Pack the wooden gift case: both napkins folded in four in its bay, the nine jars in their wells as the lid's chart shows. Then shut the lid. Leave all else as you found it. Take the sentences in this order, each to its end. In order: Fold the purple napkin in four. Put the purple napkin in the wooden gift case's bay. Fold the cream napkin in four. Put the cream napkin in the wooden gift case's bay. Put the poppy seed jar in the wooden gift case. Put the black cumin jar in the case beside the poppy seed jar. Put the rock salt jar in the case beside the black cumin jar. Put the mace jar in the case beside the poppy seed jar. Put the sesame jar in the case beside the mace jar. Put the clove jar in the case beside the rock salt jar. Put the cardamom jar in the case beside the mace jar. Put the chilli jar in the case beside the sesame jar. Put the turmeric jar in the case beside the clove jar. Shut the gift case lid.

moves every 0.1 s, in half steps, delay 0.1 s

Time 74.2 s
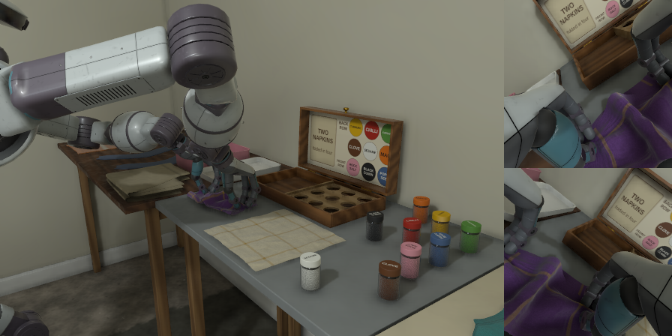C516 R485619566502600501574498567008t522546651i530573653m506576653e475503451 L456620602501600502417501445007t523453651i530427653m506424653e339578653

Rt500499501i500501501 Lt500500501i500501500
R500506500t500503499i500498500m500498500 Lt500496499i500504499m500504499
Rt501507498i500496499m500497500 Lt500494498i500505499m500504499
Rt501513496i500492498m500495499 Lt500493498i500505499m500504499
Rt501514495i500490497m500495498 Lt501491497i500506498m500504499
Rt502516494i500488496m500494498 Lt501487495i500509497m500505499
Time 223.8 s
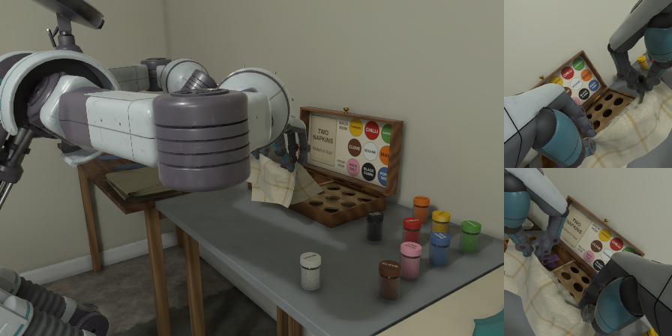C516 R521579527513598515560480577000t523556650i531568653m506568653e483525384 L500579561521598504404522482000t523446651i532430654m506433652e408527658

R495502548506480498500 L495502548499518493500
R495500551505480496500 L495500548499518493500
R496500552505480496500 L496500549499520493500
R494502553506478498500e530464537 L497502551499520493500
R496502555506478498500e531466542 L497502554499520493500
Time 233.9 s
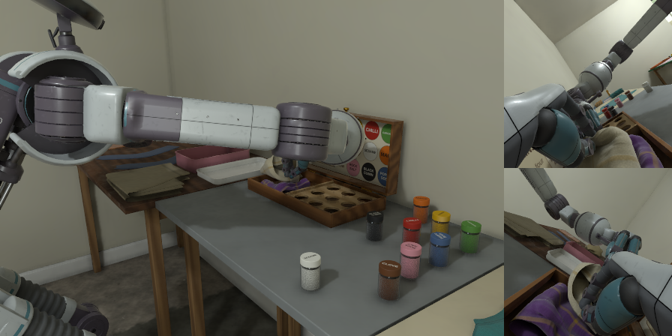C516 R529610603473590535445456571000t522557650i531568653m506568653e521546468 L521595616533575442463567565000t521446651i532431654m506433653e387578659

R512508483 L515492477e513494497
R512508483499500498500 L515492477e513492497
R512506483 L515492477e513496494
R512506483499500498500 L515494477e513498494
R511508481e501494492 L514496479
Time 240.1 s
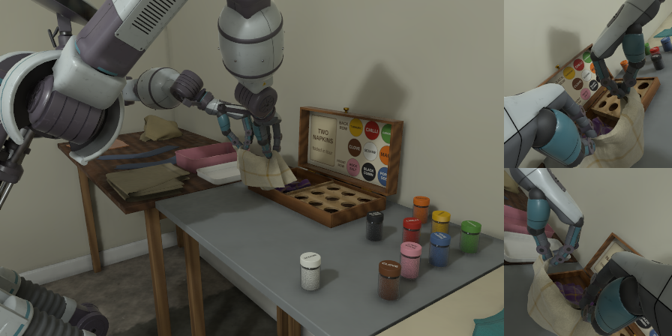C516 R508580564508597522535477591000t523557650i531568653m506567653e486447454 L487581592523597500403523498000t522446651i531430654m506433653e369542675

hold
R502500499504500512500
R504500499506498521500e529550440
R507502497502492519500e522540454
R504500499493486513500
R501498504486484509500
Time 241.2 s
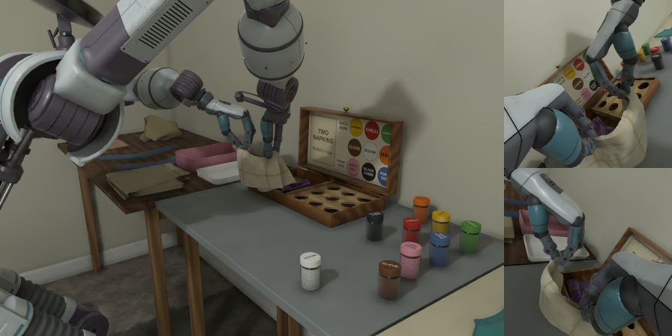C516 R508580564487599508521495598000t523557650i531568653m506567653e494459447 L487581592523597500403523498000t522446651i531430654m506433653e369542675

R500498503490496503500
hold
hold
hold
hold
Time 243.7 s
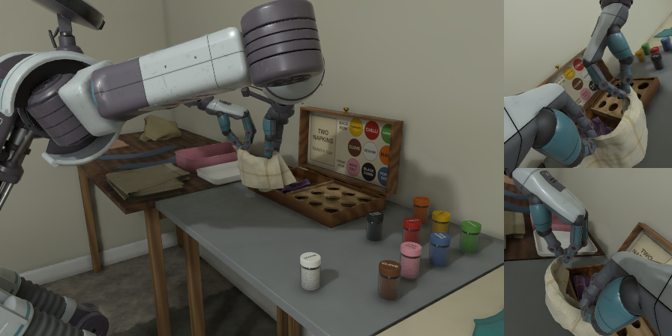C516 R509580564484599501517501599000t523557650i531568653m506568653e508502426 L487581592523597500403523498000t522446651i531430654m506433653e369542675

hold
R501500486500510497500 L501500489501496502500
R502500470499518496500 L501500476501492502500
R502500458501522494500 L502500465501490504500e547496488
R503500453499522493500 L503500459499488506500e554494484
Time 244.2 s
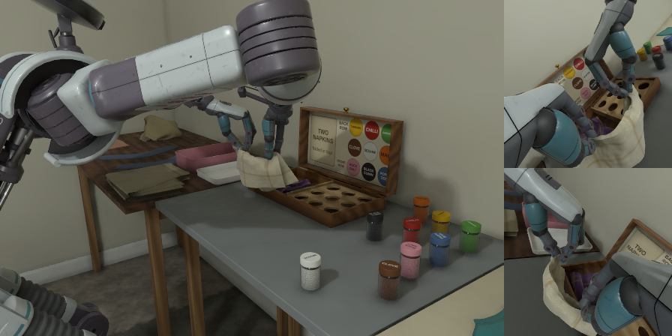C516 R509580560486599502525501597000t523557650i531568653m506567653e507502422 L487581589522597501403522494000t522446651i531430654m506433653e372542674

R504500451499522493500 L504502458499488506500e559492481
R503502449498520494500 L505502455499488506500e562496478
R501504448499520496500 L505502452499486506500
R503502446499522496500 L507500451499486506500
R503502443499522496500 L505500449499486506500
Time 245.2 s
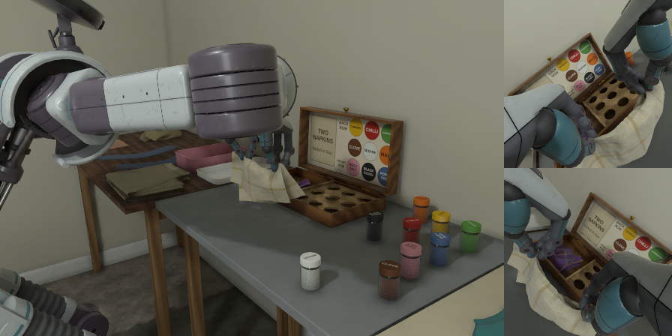C516 R511581532498600505561497580000t523557650i531568653m506567653e491516394 L489582565512599504405512470000t522446651i531430654m506433653e405542659

R502502452499520496500 L504502458499488506500
R500502456499522496500 L505502462499488506500
R501502460498522494500 L505502465498490504500
R502500468498520494500 L503500469498492504500
R501500482499512496500 L502500483500494503500
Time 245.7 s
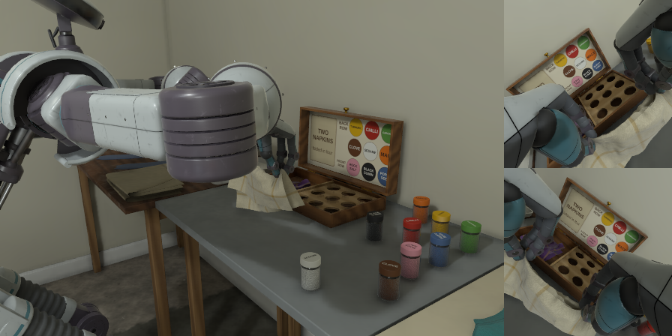C516 R512581520504600504575494566000t523557650i531568653m506567653e483526384 L490582554507600503409508460000t522446651i531430654m506433653e418542649

L501500494
hold
hold
R500500500
hold
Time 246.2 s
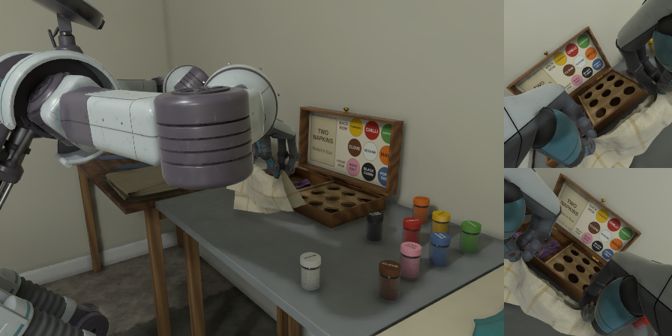C516 R512581518505600504577493564000t523557650i531568653m506567653e481528383 L490582553506600503410507458000t522446651i531430654m506433653e421542647

hold
hold
hold
hold
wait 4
R512502508 L513502510501500494500
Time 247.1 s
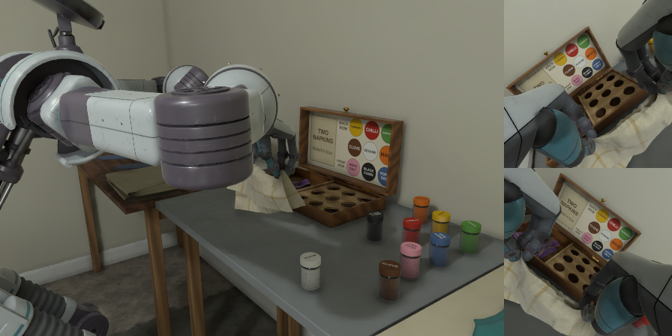C516 R512581518505600504577493564000t523557650i531568653m506567653e481528383 L490582553506600503410507458000t522446651i531430654m506433653e421542647

R523502515 L524504517504500489500
R525504518 L526506520506500488500e494496505
R521504514 L521506514506500488500e495494507
R513504507 L515508509506500488500e497500503
R507504505500500500500 L507510502506500488500e498504501
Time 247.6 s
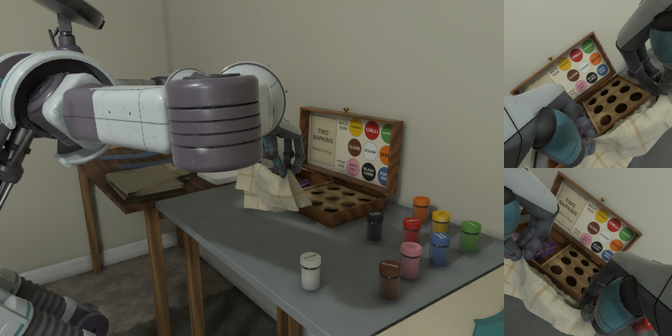C516 R517582522505600504577493564000t523557650i531568653m506567653e485523387 L496583557515599507411517458000t522446651i531430654m506433653e420542648

R500506500497500503500 L499512498504500492500
R495506497495500507500 L491514495502500496500
R489506493495500507500 L485518491500500497500
R485508491495500507500 L481520487502500496500
R483508488493500508500 L477518485
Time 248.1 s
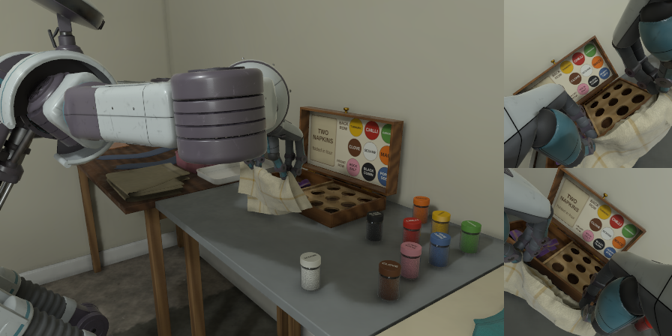C516 R516584521501600501577498564000t523557650i531568653m506567653e486522388 L494587556521597509412523459000t522446651i531430654m506433653e420545648

R483508488493500508500 L477518485
R484506490492500509500 L479516486500500503500e505508493
R485506491490500510500e508496509 L480516488498500507500e505506493
R487506493490500510500 L481512487496500508500e505508493
R484508493492500512500 L481512487495500509500e503510495
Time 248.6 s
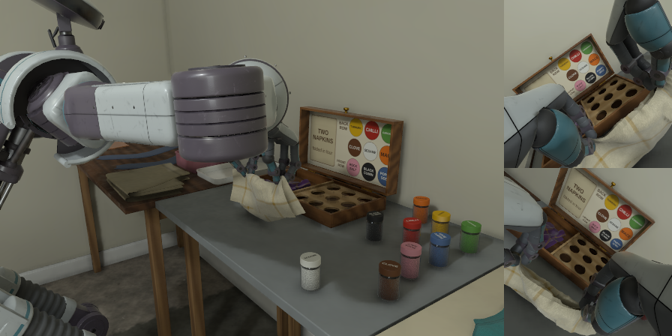C516 R511585518493600494577509564000t523557650i531568653m506567653e487522389 L489591552519598509411521459000t522446651i531430654m506433653e421548646

R484504493492500512500 L481510487496500508500
R484506493489500512500 L480510488496500508500
R485506494489500512500 L479510486495500509500
R487504493490500510500 L480508488496500511500
R492502496495500507500 L488506492
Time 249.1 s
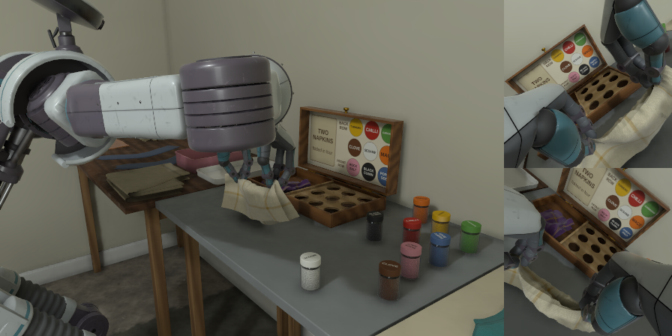C516 R507587516483597485575522562000t523557650i531568653m506567653e489518392 L483594548511599505410512458000t522446651i531430654m506433653e422551645

R497502497
hold
hold
hold
hold
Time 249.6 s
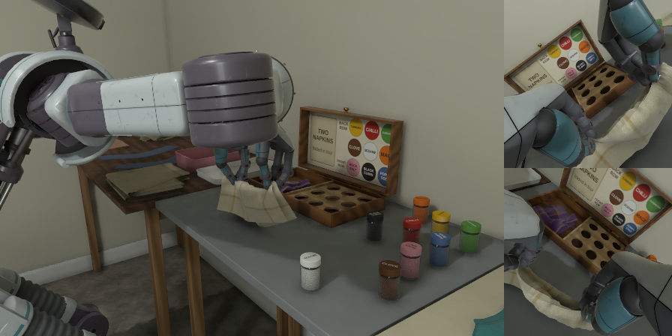C516 R506587515481597484574525562000t523557650i531568653m506567653e489518392 L482595547509599505410511458000t522446651i531430654m506433653e422551644

hold
hold
hold
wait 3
R500508500498500501500 L501510502497500505500
R501516502497500503500 L501520502495500509500
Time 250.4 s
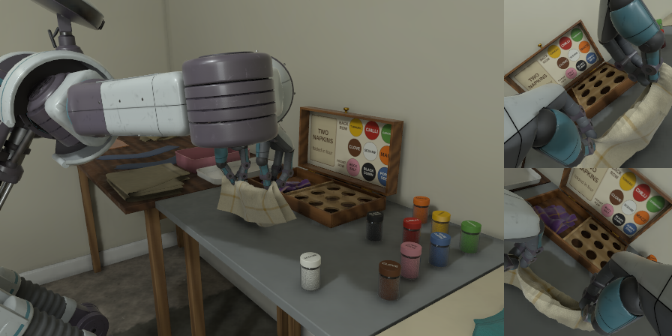C516 R506587515481597484574525562000t523557650i531568653m506567653e489518392 L482595547509599505410510459000t522446651i531430654m506433653e422552645

R503520503497500505500 L504524502494500512500
R504518505 L505520503494500512500e496508501
R507514505498500501500 L509516505495500509500e494502505
R509510505 L512512508495500507500
R515508509 L516510510497500505500
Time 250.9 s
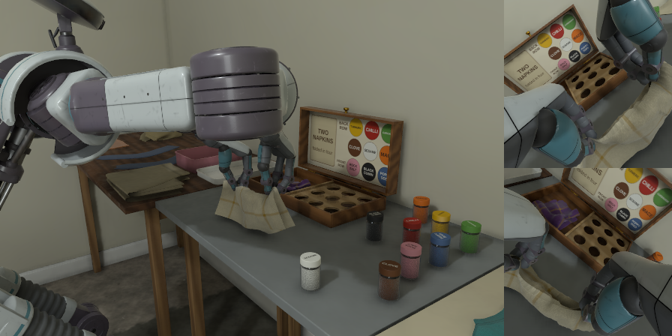C516 R507592516479596482574528561000t523557650i531568653m506567653e492516395 L483600548499600500409499458000t522446651i531430654m506433653e420554646

R517508512 L521508514497500505500
R520510512 L525506515498500507500
R520510512 L524508517497500505500
R519510511 L521508514
R514510511 L517510512
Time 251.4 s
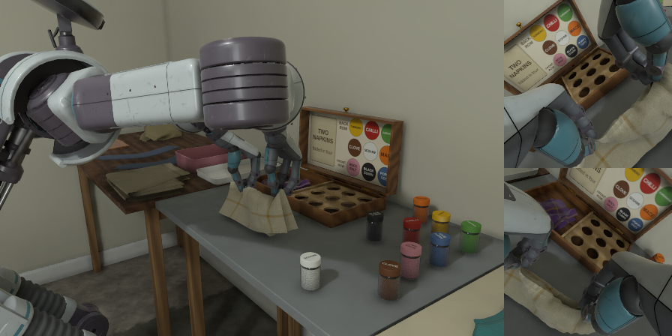C516 R512594519479596482574528561000t523557650i531568653m506567653e495514399 L489602552494600497409493458000t522445651i531430654m506433653e418555647

R514510511 L516510510
R516512510 L516512510e498498501
R515512509 L516512510
R515510509 L515512509
R509506505 L508508507
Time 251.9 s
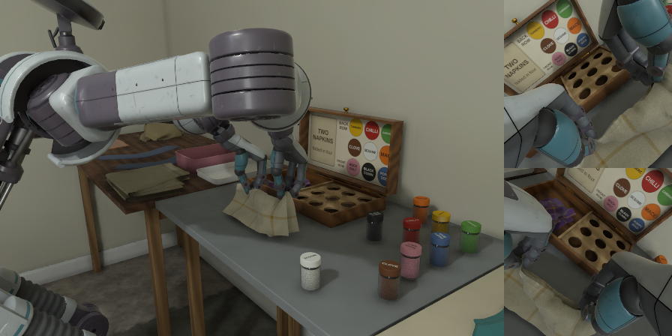C516 R515597521479596482574528561000t523557650i531568653m506567653e497512403 L493605554494600497409493458000t522445651i531430654m506433653e418556647

hold
hold
hold
hold
R497502500502500499500 L495506497502498499500
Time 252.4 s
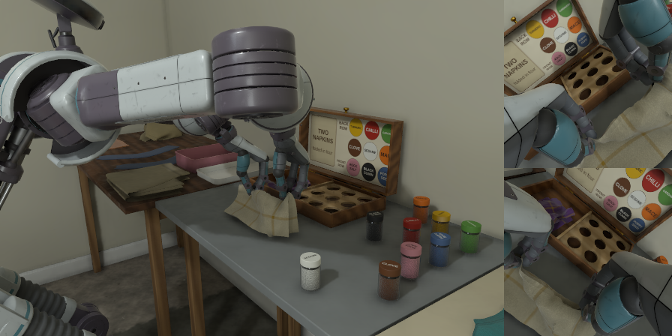C516 R516598522479596482574528561000t523557650i531568653m506567653e497512403 L494606555494600497409494459000t522445651i531430654m506433653e418556647

R496506498503500497500 L491512492
R493510498503500497500 L487516490502500496500
R493510498503500497500 L487516490503502495500
R493508498503500495500 L487516490
R493508498 L491514492502500496500
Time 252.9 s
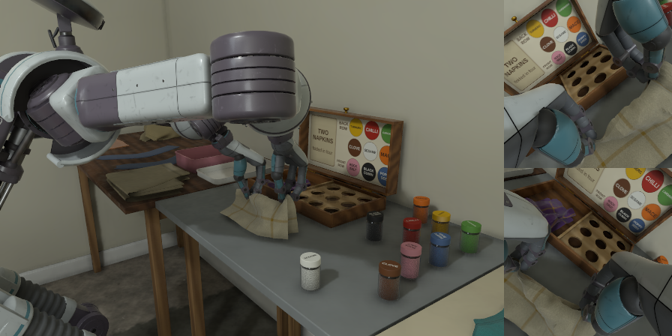C516 R515600522481597484574525562000t523557650i531568653m506567653e496514401 L491609553497600499409497458000t522445651i531430654m506433653e418559646

R492510496503500497500 L491516492502498496500
R492512496503500497500 L491516495502500496500
R493512495503500495500 L491516495502500496500e499504498
R491510495e494518489 L493516495
R489510496503500497500e493518488 L493516495502500499500
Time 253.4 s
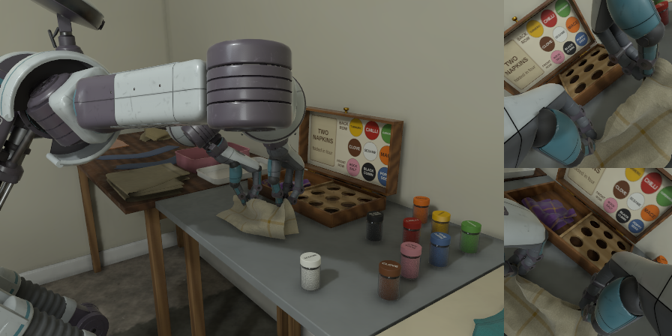C516 R513602521485598487575520563000t523557650i531568653m506567653e495517398 L489613551501600500409501458000t522446651i531430654m506433653e417561646

R491512495505500496500 L493516495502500499500
R489512493 L495514497
R487512493502500496500 L495516497500500497500
R487512493503500495500 L496516498
R488512494 L496514498502500499500
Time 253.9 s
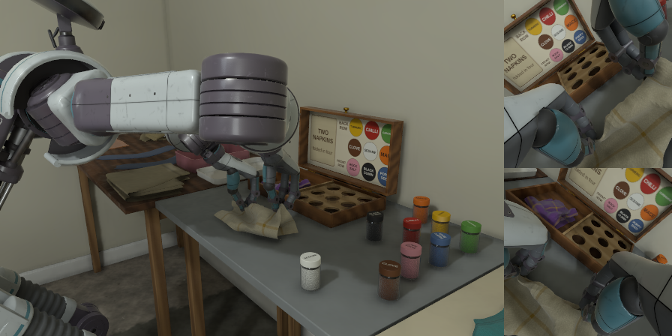C516 R511605519487599489576517563000t523557650i531568653m506567653e493520396 L488617550502600501409503458000t522446651i531430654m506433653e417563645

R492508496 L499508498502500499500
L500504497
R500500500
hold
hold
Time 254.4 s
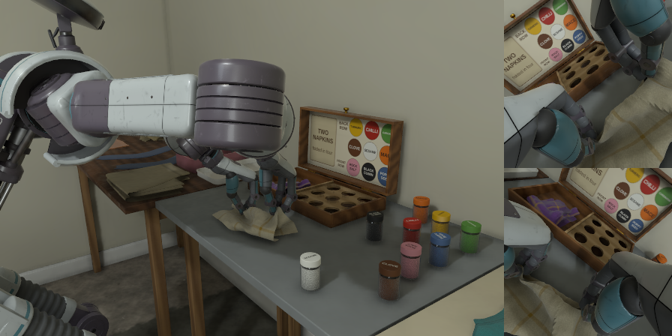C516 R509607519489599490576515563000t523557650i531568653m506567653e492521394 L487619550503600502409504458000t522446651i531430654m506433653e417564645

R496500495497500503500 L495488497498500501500
R491500492495500507500 L489476493e506486501
R488500489493500508500 L487472493500500503500
R487500487493500508500 L485476491498500504500
R487500487492500509500 L487482490498500504500
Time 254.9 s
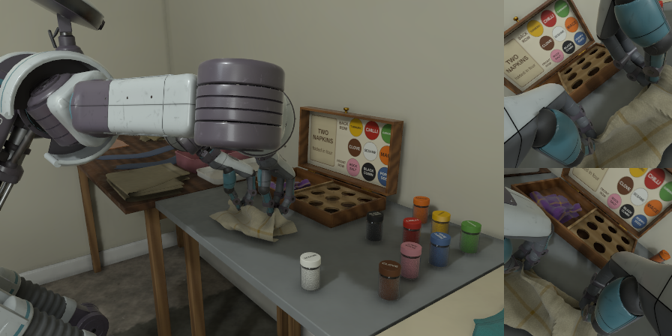C516 R507607516484598486575521562000t523557650i531568653m506567653e492521394 L484614548502600501409502458000t522446651i531430654m506433653e418562645

R486500489492500509500 L484488490
R484502490493500508500 L484494490500500503500
R483502488493500508500 L483500488498500504500
R481502487493500508500 L483502488498500504500
R481504487495500507500 L480502488498500504500e505500493
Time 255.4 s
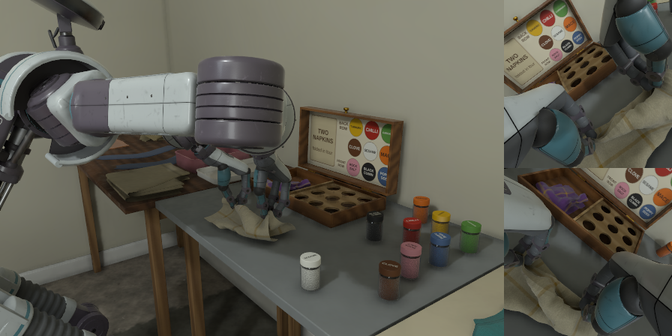C516 R502607513477595480573530561000t523557650i531568653m506567653e492520394 L480612546499600499409499458000t522445651i531430654m506433653e419563644

R480506485495500507500 L479500486498500504500
R480508485495500507500 L480500485498500504500
R480508485493500508500 L480502485498500504500
R481508487493500508500 L481504487498500504500
R481508487493500508500 L481504487498500504500
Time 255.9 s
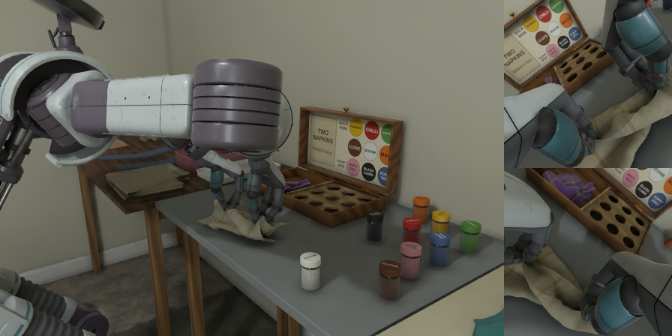C516 R497609509471593476571538559000t523557650i531568653m506567653e491521393 L475613542496600498409495458000t522445651i531430654m506433653e420564642

R484508487495500507500 L481502487498500504500
R484508487495500504500 L483502488500500503500
R484508490495500504500 L484504490
R484508490 L485506491e505500493
R487510490498500504500 L485508491e505498496
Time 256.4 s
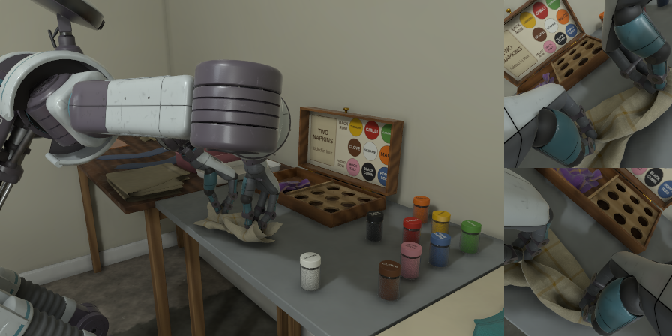C516 R492611506467590472570543558000t523557650i531568653m506567653e491522393 L470614539494600497409493458000t522445651i531430654m506433653e421566640

R487510490497500505500 L485510491e506494498
R487510490 L485512491e507488497
R487510490497500503500 L488510492e510480497
R488510492497500503500 L488510492e510480497
R493506495497500503500 Le506488498
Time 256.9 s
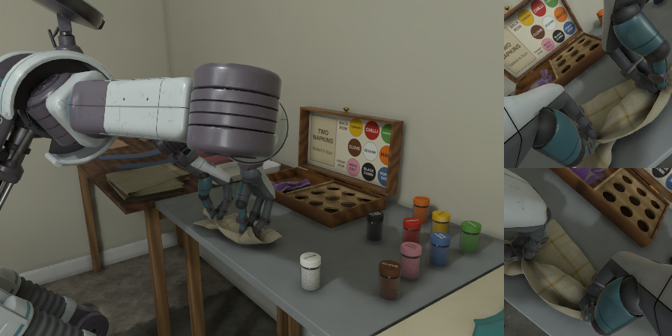C516 R489613503465588470568547556000t523557650i531568653m506567653e490523392 L466616537494600497409493458000t522445651i531430654m506433653e423563640

hold
R500500500
L500502500
R500500500
R504498502502502499500 L508502504500502500500
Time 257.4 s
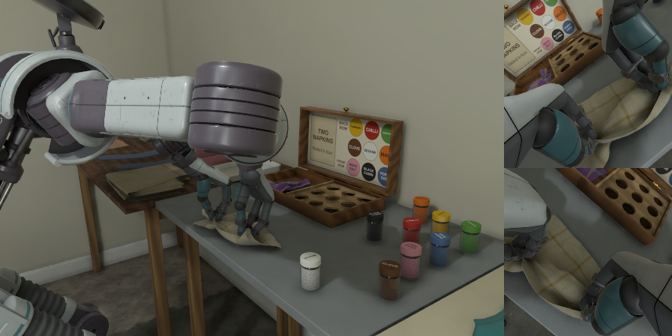C516 R488614503464588469568547556000t523557650i531568653m506567653e490522393 L466617537494600497409493458000t522445651i531430654m506433653e423562640

R511498504503504497500 L516502507
R514498504503506497500 L519502511502504499500
R512498506 L519502511500504497500
R511498504503504497500 L520504509
R512498506502506496500 L520504509499502498500
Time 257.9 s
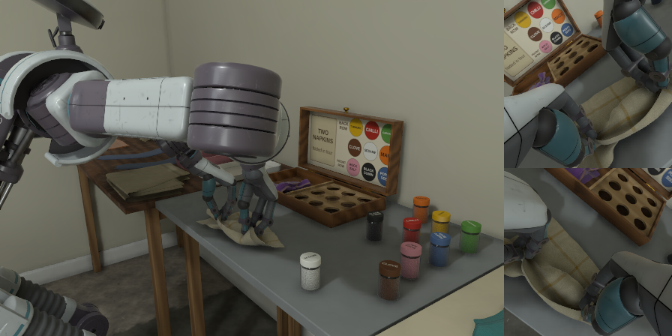C516 R491613504465589473571545555000t523557650i531568653m506567653e490523392 L471618539495600498408494461000t522445651i531430654m506433653e422562641

R511500504502506496500 L520502509502504499500e498488507
R512500506502504496500 L520502509502504499500e499486508
R511500504503504497500 L519502508500504497500
R513500503503506497500 L520502509500504497500
R513500503502508496500 L520500509502504496500
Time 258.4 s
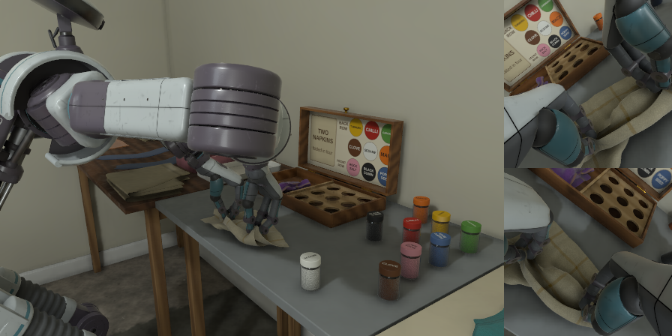C516 R494613505466591476574542552000t523557650i531568653m506567653e490523392 L476618541496600499407496464000t522445651i531430654m506433653e421560643

R511500504502508496500 L520500509502504496500
R512500506502508496500 L519502508499506496500
R512500506503508495500 L520502509499506496500
R511500504503506495500 L520502509502504496500
R510500502502506496500 L520500509502504496500e500488503
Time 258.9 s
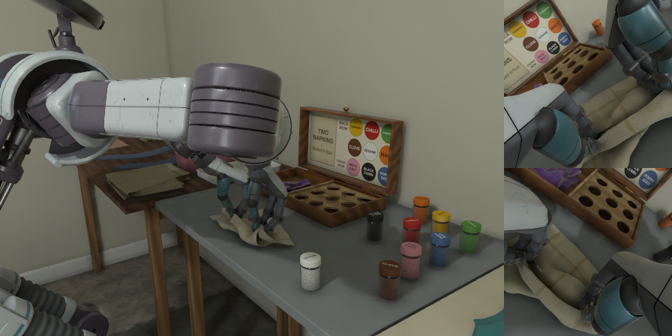C516 R497613507468593480579538548000t523557650i531568653m506567653e490523392 L481618543499600500405499468000t522445651i531430654m506433653e420559645

R507500502
L504500502
hold
hold
hold
L502500499500502497500
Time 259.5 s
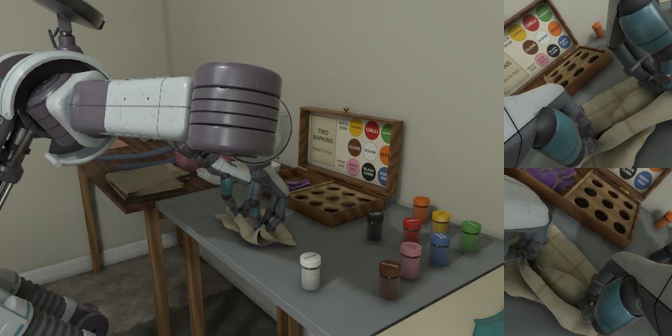C516 R499613507469593481581536546000t523557650i531568653m506567653e490522392 L483618544501600500405501469000t522445651i531430654m506433653e419557645

L503498500503504495500t502485494i498515495m500504499
L504498502504502492500t500500499i498504498m500498500
L507496502502502490500t500508502i499500500m500496502
L508498504501500492500t500513502i499495500m500492502
L510496502502500493500i500497500m500496501
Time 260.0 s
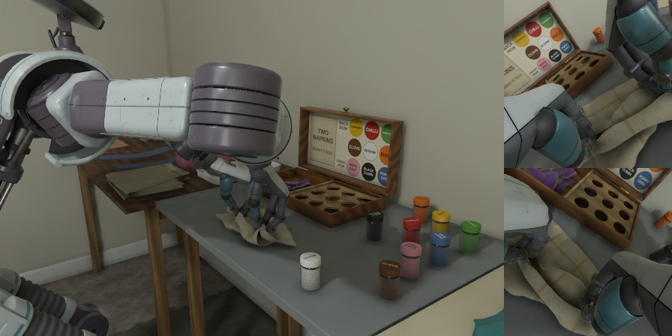C516 R499613507469593481581536546000t523557650i531568653m506567653e490522392 L485618544507600502404507471000t521450652i530430654m506430654e419557646

L508498501504500492500t500508501i500495500m500496500
L506498501504500492500t500501500i500499500m500499500
L504498502502500490500t500503500i500496500m500496500
L504498502501500492500t500501500i500498500m500498500
L505498503t500504500i500495500m500495500
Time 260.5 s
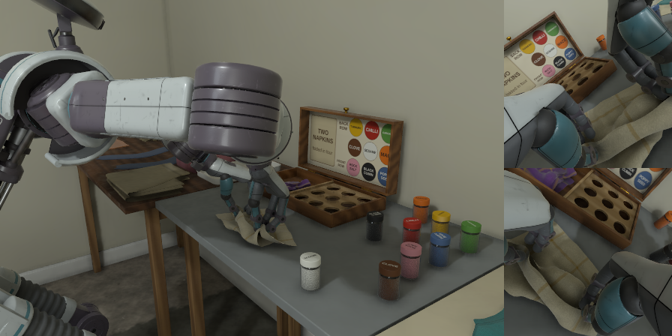C516 R499613507469593481581536546000t523557650i531568653m506567653e490522392 L487617545513599504405514472014t521460653i530425654m506425654e419558645

L507500502502500499500t500502500i500498500m500499500
L507500502t500504500i500496500m500496500
L506500501t500502500i500499500m500499500
L507498502t500504500i500496500m500495500e501492502
L507498502t500502500i500499500m500499500e503492500
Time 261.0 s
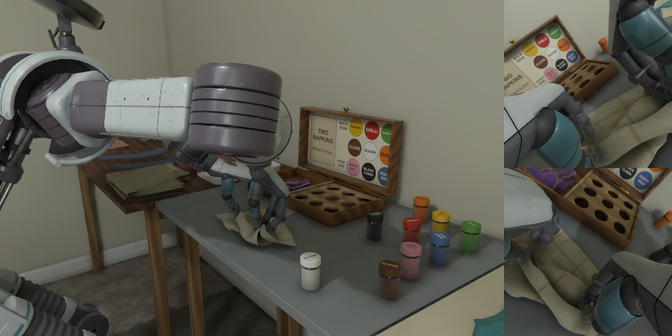C516 R499613507469593481581536546000t523557650i531568653m506567653e490522392 L488617546515599505405516472024t521464653i530420654m506420654e419558645

L507498502t500504500i500496500m500496500e501494502
Lt500501500i500498500m500499500
L506498501t500504500i500495500m500496500
L506498501t500501500i500499500m500499500
L507498502t500505500i500496500m500496500
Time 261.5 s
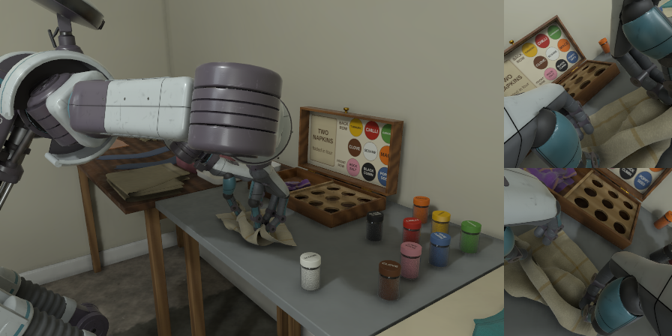C516 R499613507469593481581536546000t523557650i531568653m506567653e490522392 L490617546515599505405516472034t521469653i530414654m506415654e420556645

L505500503t501507500i500494500m500493500
L504500502t501510500i500491500m500490500
Lt500510500i500491500m500490500
Lm500494500
hold
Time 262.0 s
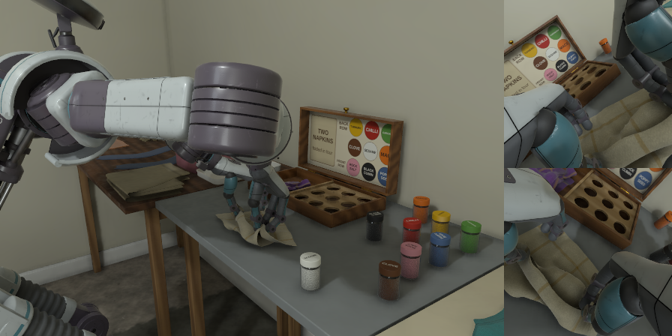C516 R499613507469593481581536546000t523557650i531568653m506567653e490522392 L491616546515599505405516472056t521480653i530404654m506403655e420556645

hold
hold
L501504502496500508500t500499500m500501500
L503510500494500518500i500501500
L504512502493500523500
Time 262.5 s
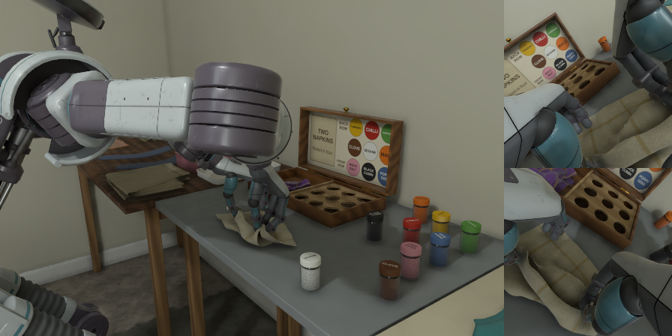C516 R499613507469593481581536546000t523557650i531568653m506567653e490522392 L491617546509600503405510471058t521481653i530403654m506403655e420556645

L503512500493500523500t500498500m500501500e504494499
L504510502494500521500t501497500i500501500e504492499
L503510500494500515500t501493500i500504500m500502500
L500506500496500508500t500498500i500503500m500503500
L496504498498500504500t500494499i500504500
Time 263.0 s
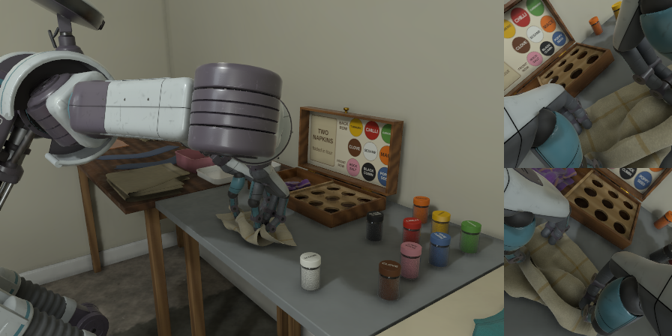C516 R499613507469593481581536546000t523557650i531568653m506567653e490523392 L491620546494600498404494471051t522476653i530406654m505405654e420556645

L494506499500500503500t501485498i500510499m500506499
L494506499500500503500t502476495i500516497m500509498
L494504499500500503500t502479495i500515497m500509498
L496502498500500503500t500489497m500507499
L496500498t499501501i500502501m500504501
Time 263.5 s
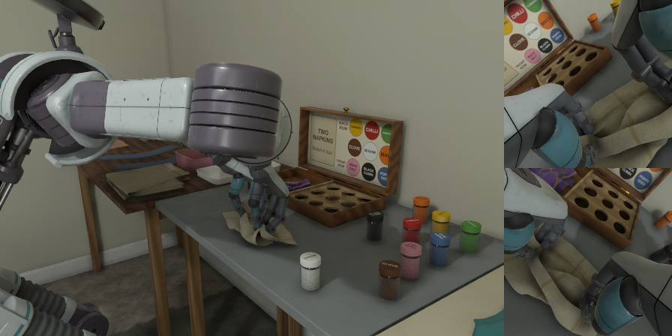C516 R499613507469593481581536546000t523557650i531568653m506567653e490523392 L490620546492600498405491471012t523452648i530423651m506416652e420556645

L496500498t499505503i500499502
L496500498500500503500t499507503i500497502m500500501
L496502498t499509503i500496502m500499501
L496502498t499511502i500494501m500498501
L494504499500500503500t500506501i500497501m500501500
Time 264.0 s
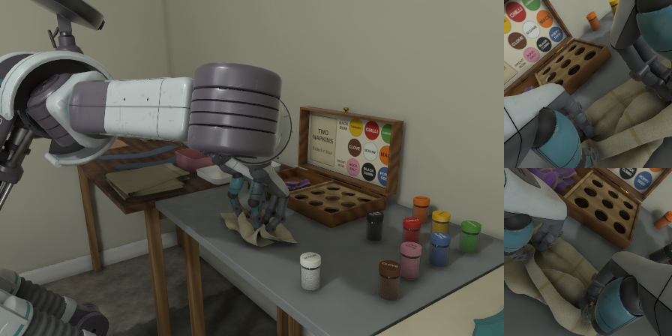C516 R499613507469593481581536546000t523557650i531568653m506567653e490523392 L489620546491600497405490471024t521463653i530420654m506417654e420556645

L494504499t500503501i500497501m500501501
L496504498500500503500t500498500i500499501
L494506499t500499500
L494506499500500503500t501491498i500505499m500503499
L494506499t501484496i500510497m500506498
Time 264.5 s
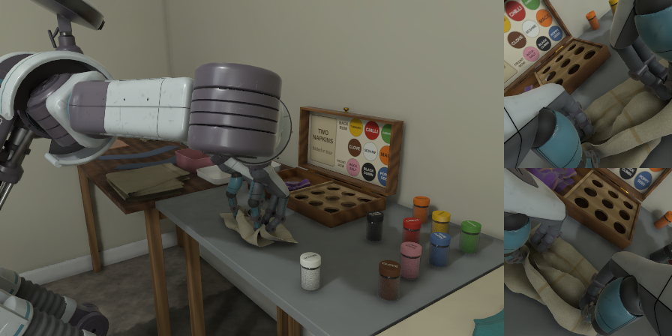C516 R499613507469593481581536546000t523557650i531568653m506567653e490523392 L488619545490599497405489471026t522465653i530418655m506418655e420556645

L494506499t502477493i500515496m501508497
L494502499t502478492i500514495m501508497
L496500498t502484494i500511496m500506498
L496500498t502485495i499511497m500505499
L495500497t502485494i499512496m500504499
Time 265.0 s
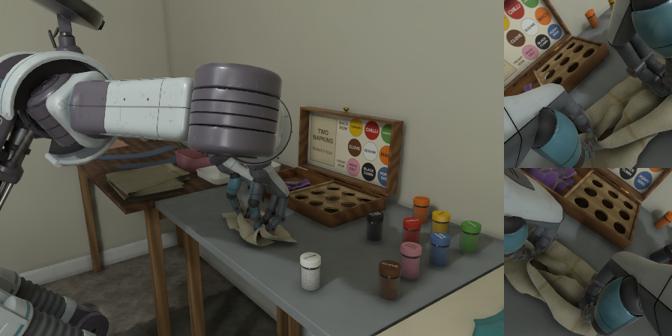C516 R499613507469593481581536546000t523557650i531568653m506567653e490523392 L486620545489599497405488471000t522447649i530429652m506428652e420556645

L494498499t502484494i499514496m500505499
L494498499t503483493m500505499
L496498498i500515495m500505499
L496498498t503481493i500516494m500505499
L496498498t503481492
